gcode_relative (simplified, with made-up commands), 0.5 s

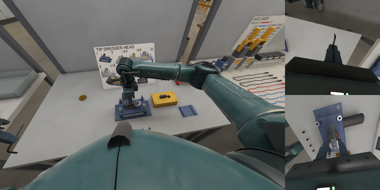R 438 -1 973, 0 0 -100, 100 0 0, 34. L 277 423 1047, 0 0 -100, -1 100 0, 4. Base. Head -10 50. Camera 105 -12 1399, 63 -11 -77, -17 -99 0

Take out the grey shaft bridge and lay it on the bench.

T1 G91 G1 X0.2 Y0.5 Z-14.9
T2 G91 G1 X0.0 Y0.0 Z0.0 A0.0 B0.0 C0.0 S0.2
